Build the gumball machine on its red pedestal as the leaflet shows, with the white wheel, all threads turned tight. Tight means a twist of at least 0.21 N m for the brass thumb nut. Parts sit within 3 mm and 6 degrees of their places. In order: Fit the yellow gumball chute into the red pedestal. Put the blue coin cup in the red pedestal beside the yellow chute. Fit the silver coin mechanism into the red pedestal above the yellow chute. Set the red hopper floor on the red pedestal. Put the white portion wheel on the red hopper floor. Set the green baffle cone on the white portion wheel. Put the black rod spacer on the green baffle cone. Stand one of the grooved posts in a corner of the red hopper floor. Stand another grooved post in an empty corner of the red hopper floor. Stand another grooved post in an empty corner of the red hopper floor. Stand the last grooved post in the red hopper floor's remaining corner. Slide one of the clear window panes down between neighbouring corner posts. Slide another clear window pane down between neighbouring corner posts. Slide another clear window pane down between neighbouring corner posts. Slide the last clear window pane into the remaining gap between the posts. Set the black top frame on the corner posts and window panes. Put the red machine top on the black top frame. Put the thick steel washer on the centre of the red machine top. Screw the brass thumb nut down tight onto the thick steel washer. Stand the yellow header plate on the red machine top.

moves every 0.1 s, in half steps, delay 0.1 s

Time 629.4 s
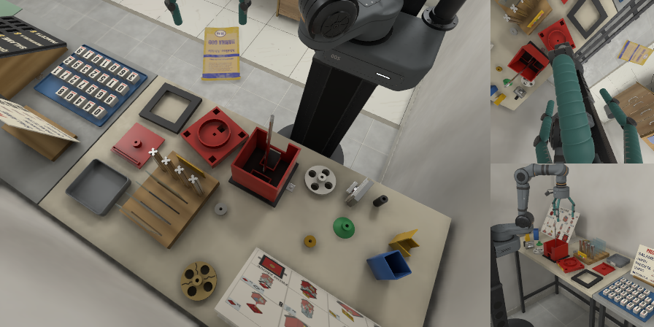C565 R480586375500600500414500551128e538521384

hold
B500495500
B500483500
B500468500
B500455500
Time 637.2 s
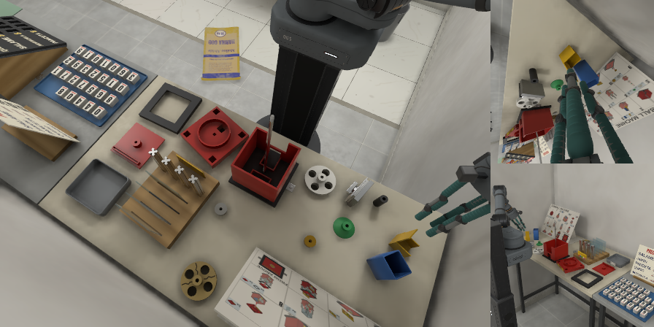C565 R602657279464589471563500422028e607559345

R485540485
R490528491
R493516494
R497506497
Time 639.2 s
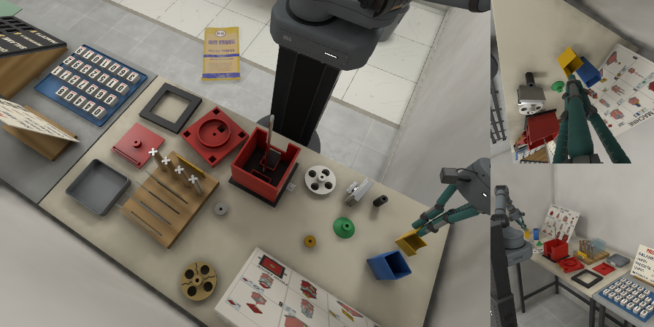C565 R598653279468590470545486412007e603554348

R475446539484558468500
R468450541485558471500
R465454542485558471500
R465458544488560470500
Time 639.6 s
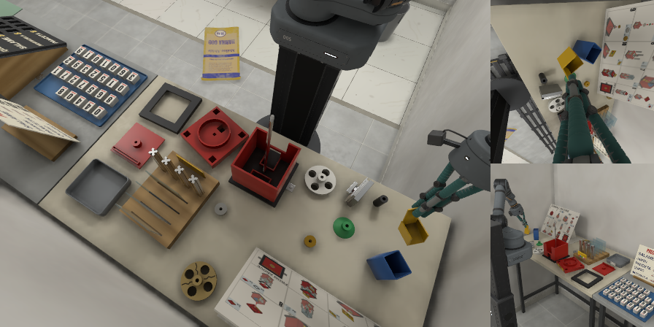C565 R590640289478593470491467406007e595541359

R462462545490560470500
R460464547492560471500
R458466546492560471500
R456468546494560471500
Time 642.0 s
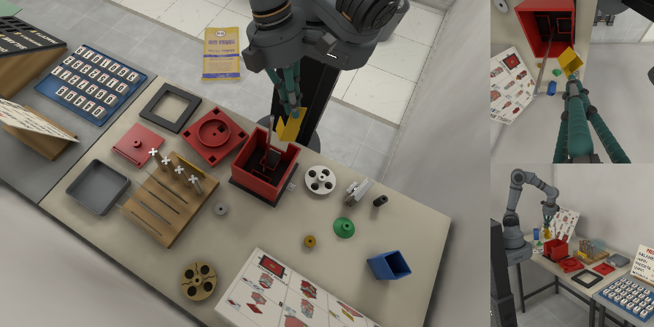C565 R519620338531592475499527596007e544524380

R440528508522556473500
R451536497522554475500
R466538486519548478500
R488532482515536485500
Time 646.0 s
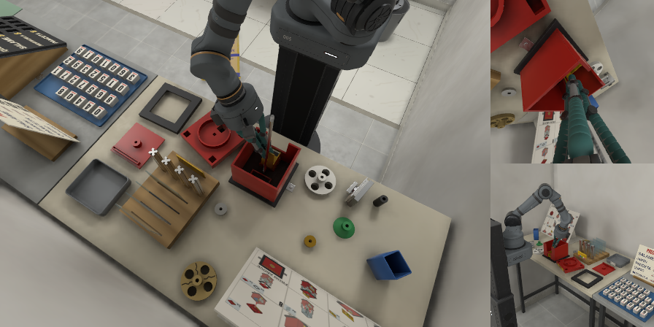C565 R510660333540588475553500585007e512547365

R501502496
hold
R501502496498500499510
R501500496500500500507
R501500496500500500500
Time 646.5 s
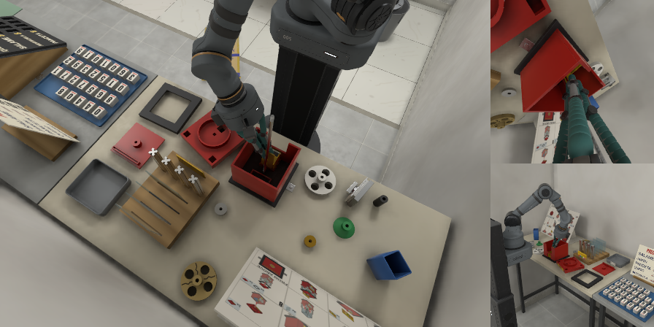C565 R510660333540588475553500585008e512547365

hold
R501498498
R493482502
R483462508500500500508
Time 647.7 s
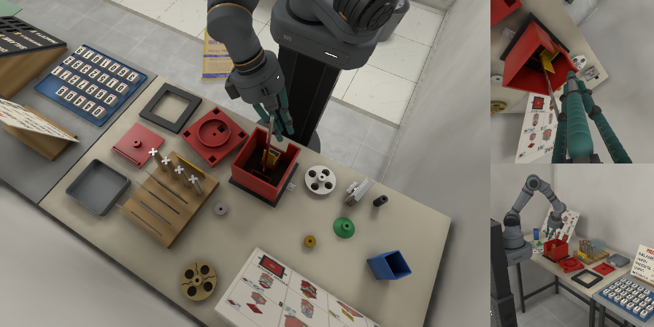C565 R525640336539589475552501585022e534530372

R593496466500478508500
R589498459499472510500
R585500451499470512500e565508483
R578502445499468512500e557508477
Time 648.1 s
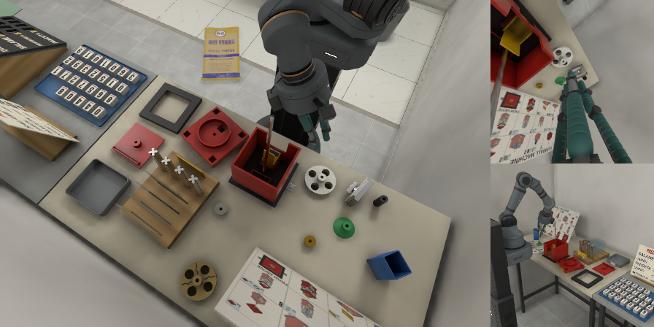C565 R545639327537591482536504593022e549530370

R573504440499468510500e545514465
R565506431498468508500e535518456
R563508426498468508500
R557508423500468508500
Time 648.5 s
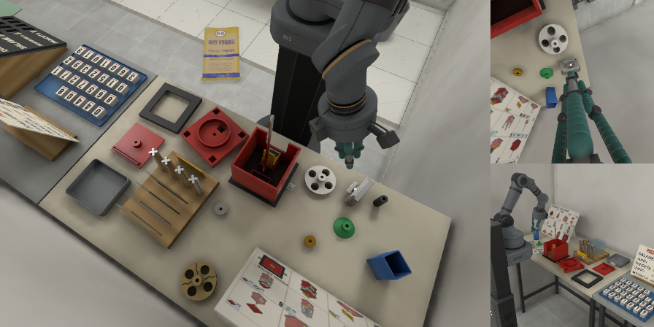C565 R561640313533594491511506599022e558534359

R550510419500468508500
R543510414498468508500
R538512411498468506500
R531512407501468504500
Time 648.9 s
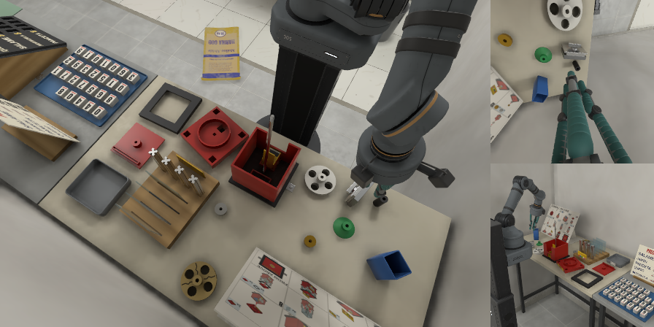C565 R572642295528596499485505599022e563543343

R523514405501468502500
R519516405499468502500
R511518418499472502500
R505518431499476502500
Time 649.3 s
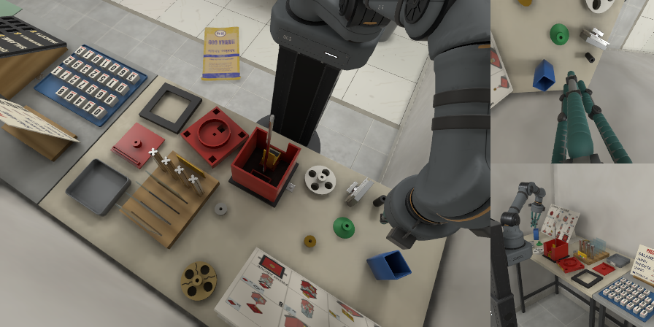C565 R579646273523597509459501591022e563560324

R502520449500482500500
R502526470499490498500
R500526485499496498500
R502512494498498499500
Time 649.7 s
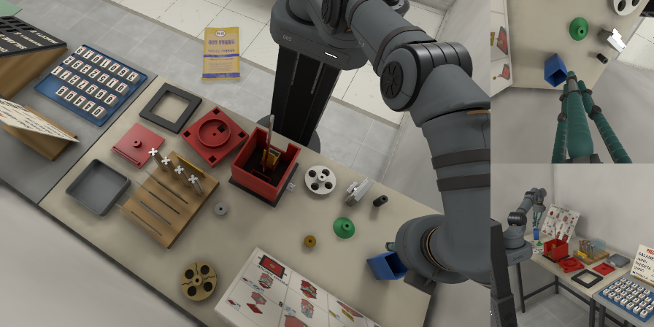C565 R579650266521597512451501587022e561575316

hold
hold
R498500499
hold
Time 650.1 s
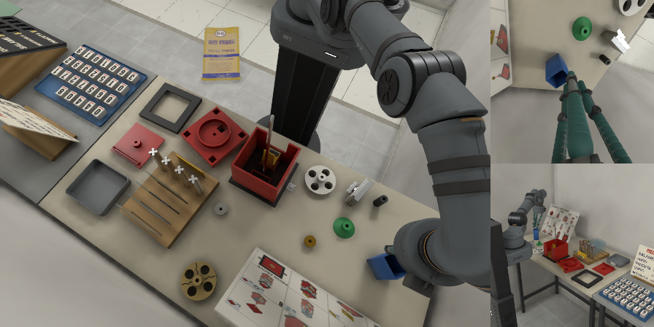C565 R580651265521597511450501587022e561575316

hold
hold
R501504498500506500500
R501508498502514501500
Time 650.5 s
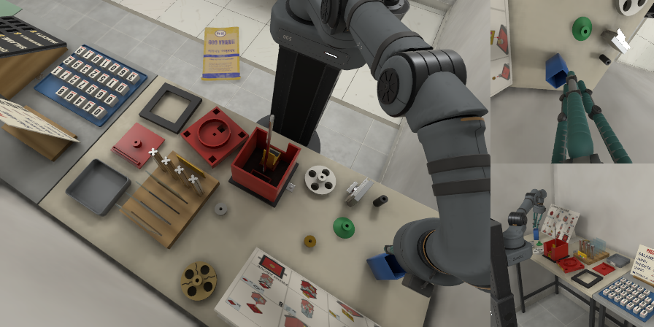C565 R580652265522597511452501588022e561574316

R501510498502520501500
R501516496500522500500
R506526500500516500500
R510536501500510500500
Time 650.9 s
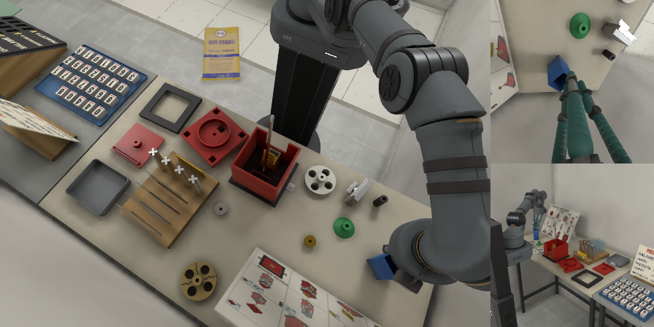C565 R580655265523597509465500594022e562574317

R508538500
R506532502
R504518501
hold
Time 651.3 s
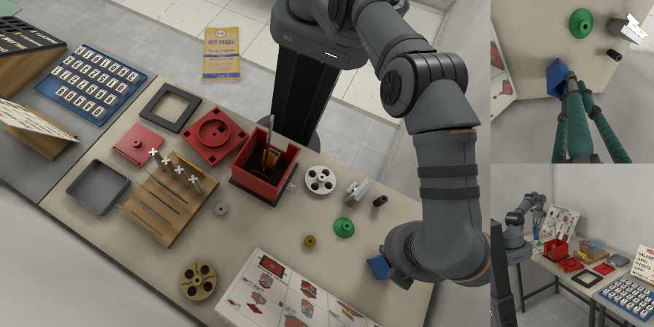C565 R582662265523597508467500594022e563577317

R500500500
R500500500500500500478
hold
hold
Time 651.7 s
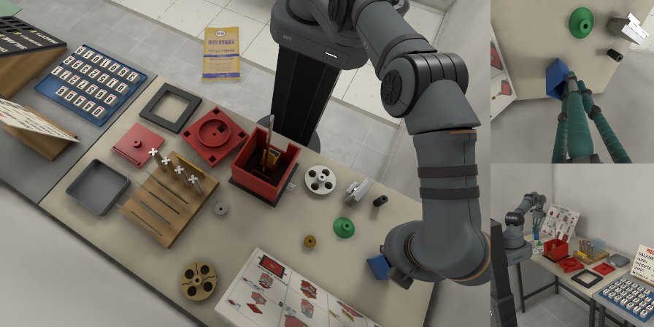C565 R582662265523597508467500594015e563577317

hold
hold
hold
hold
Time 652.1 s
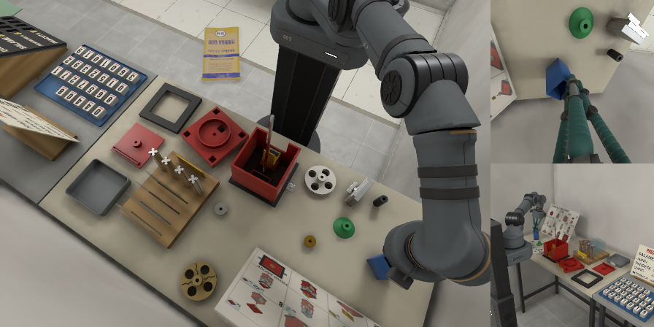C565 R582662265523597508467500594008e563577317

hold
hold
hold
R495478503500498500500
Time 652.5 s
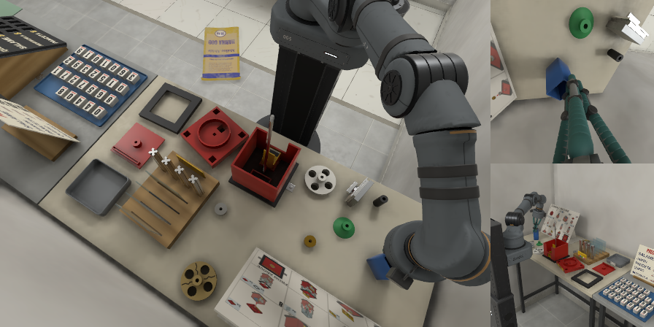C565 R582662265523597508467500594007e563577317

R485454508500496500500
R460444524499490502500
R435446540499484502500
R422448548500482500500
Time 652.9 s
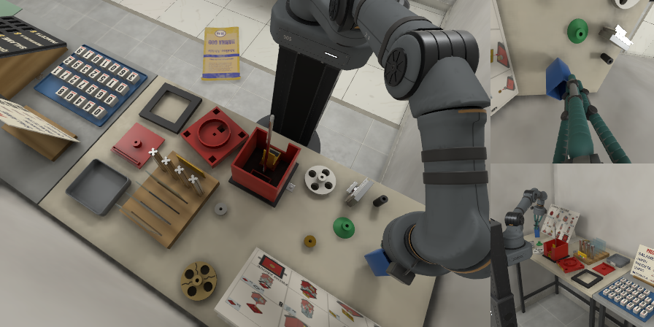C565 R574651270522597508460501592007e560564321

R417452551502482501500
R414454553502480501500
R412456552502480501500
R410458553502480501500
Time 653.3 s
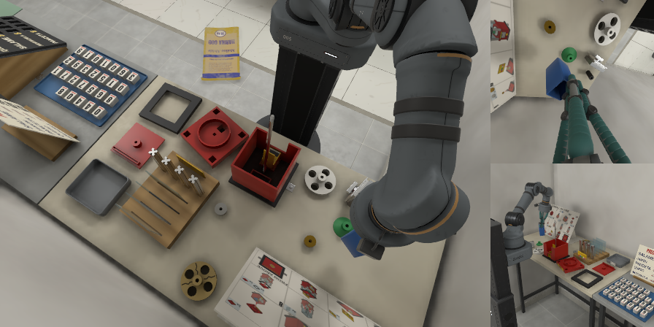C565 R555641281520597511447502585007e550551329

R412460554502480501500
R412462554502482501500
R412464554502480501500
R411466556502480501500
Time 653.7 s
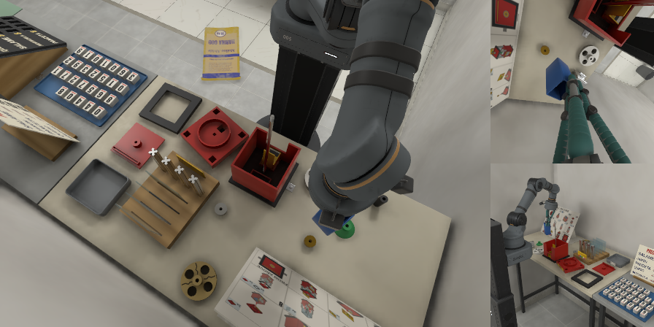C565 R536632293518597513435502576007e540542337

R411466558502482501500e462480533
R411468558502482501500
R413472558502480501500
R412480562502480501500
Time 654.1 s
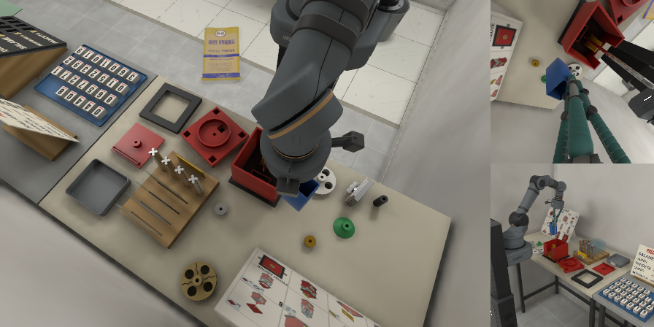C565 R517625306516597516425502566007e531537345

R413486565502480499500
R425502566502482499500
R443518563502484499500
R468526547502488501500
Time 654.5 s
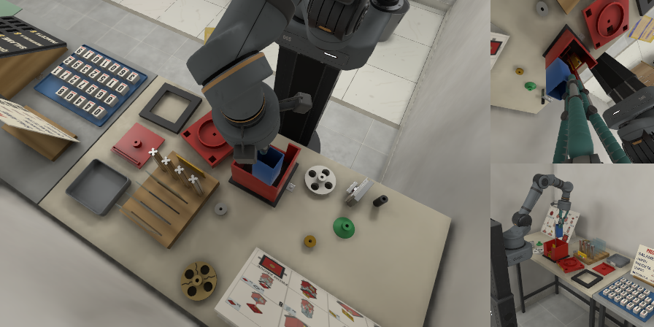C565 R500626320515597519417502555007e523534351

R490528528501492502500
R501520511
R503506503500498500500
hold
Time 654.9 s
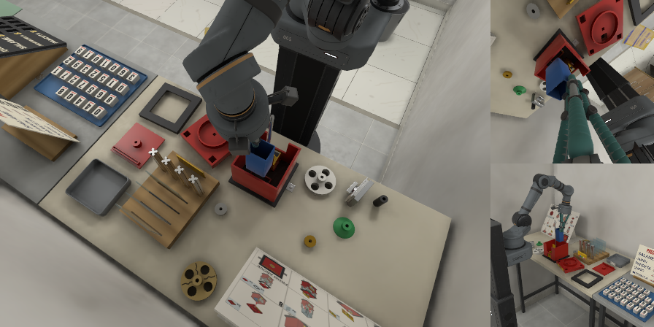C565 R499630324513597520415501552007e523534352

hold
hold
R501500498
hold
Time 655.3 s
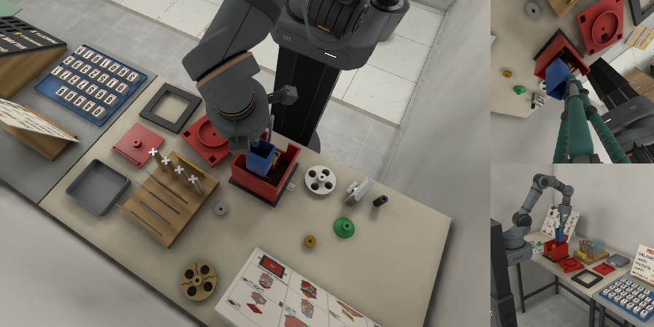C565 R499630324513597519415501552007e523534352

hold
hold
R502518499
R504538499
R505556497503500505500
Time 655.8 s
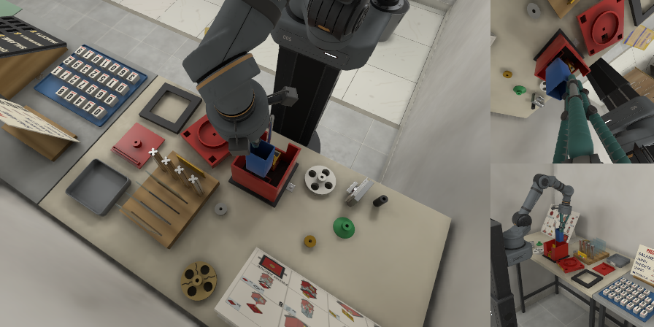C565 R499633324514597520415502552007e522535351

R505562495504500509500
R505562495501500511500
R504558495499500510500
R501546496500500506500
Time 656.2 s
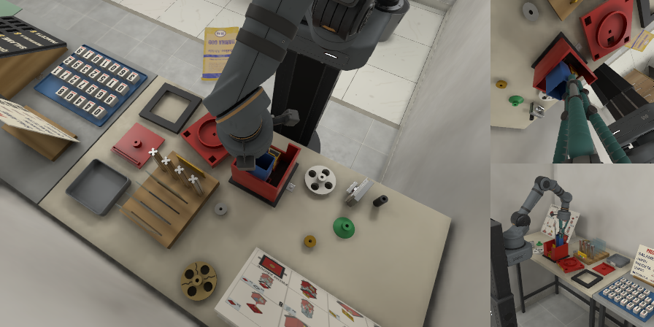C565 R500646323508597522415495552007e523540345

R499534496501500504500
R499524496
R499516498
R499510498
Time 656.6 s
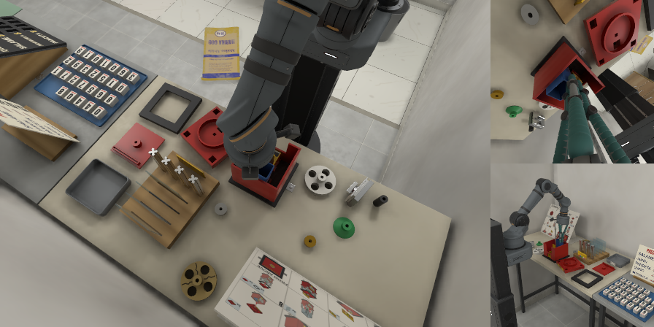C565 R500654323505597523415492552007e523543342

R499508498
R504506495
R506504493498500499500
R501508498495500495500
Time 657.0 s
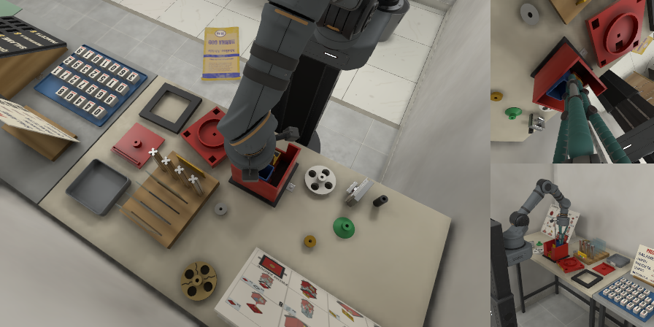C565 R501655322506597523415493552007e523544341

R493514504491502487500
R493510502
R498504499497500495500
R501500498498500499500
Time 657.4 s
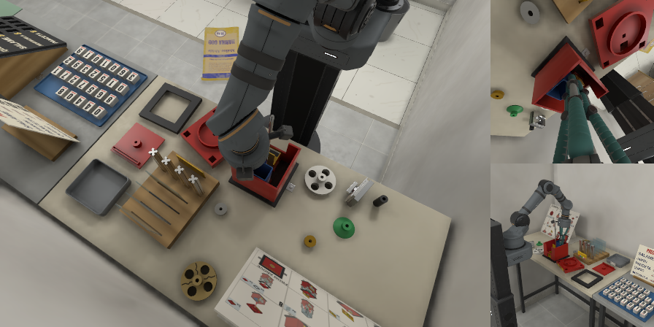C565 R500657323511597520415499552007e519545342

R502500499
hold
hold
R501504498499500498500
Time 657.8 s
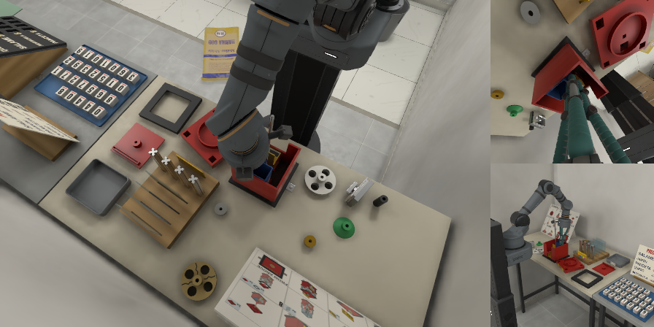C565 R500657323511597520415499552007e519545342

R500508500
R498512499499502496500
R498510501501502496500
R500506500
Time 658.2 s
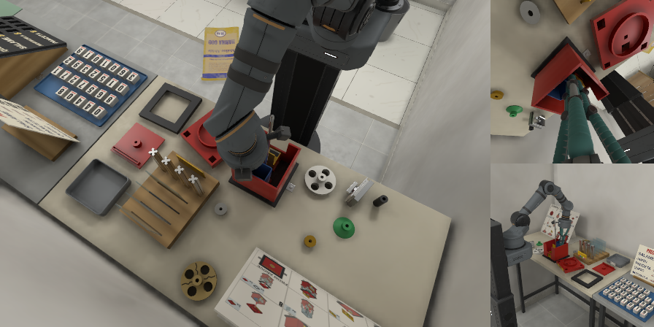C565 R499659323513597520415501552007e517546341

R500502500
hold
hold
R500502500501500498510
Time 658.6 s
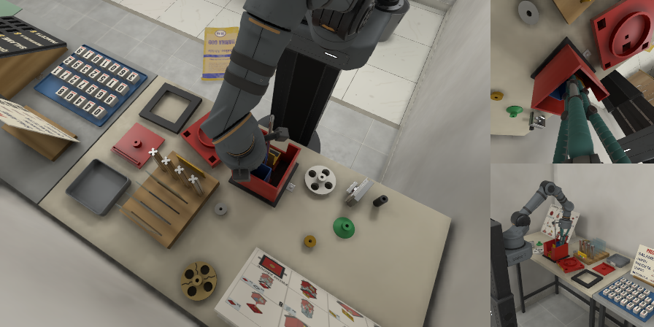C565 R499659323513597520415501553007e516546341

R500502500500500500508
hold
hold
R500488500
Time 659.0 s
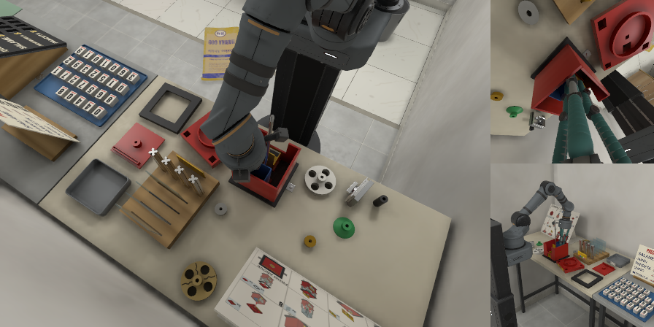C565 R499660323513597520415501553015e516546341

R500466500
R505456489498500499540
R515458469498502501540
R530470446497504503540
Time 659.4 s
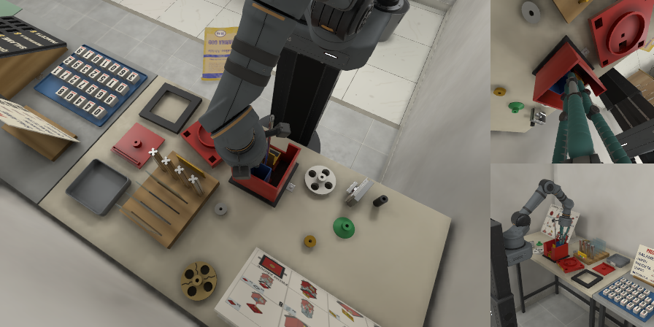C565 R500652321513597519415501553017e519543343

R548484426497504503536
R560494419496506505500e549518468
R568500422495506505500e554518472
R577502433493506504500
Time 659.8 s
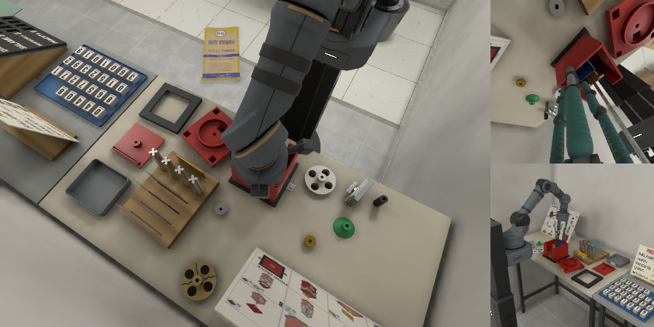C565 R511649305511598516417500556049e529546337

R583504442493506504500
R588506454495506505500
R595506467494506507500
R601508483492506506500
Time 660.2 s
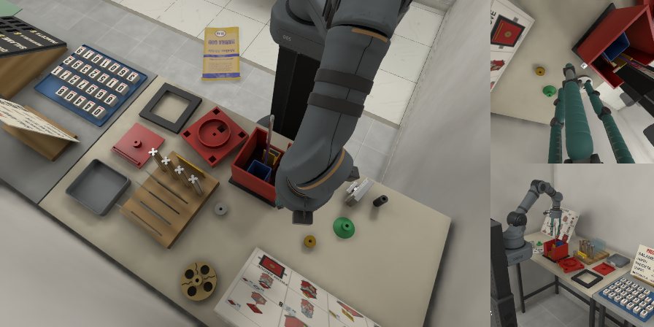C565 R530650293508599512420499560056e543547333

R602510498493506504500
R598510513493506504500
R595512525493506504500
R593514537495506503500
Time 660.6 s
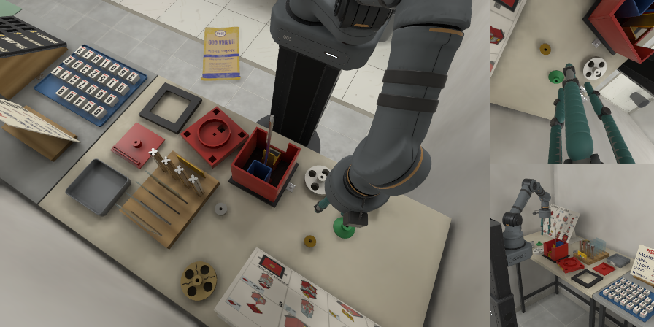C565 R552652294504600506423499564056e559544338

R590514548495506503500
R578518553495506505500
R568520555495506505500e559492540
R550524543e544500529
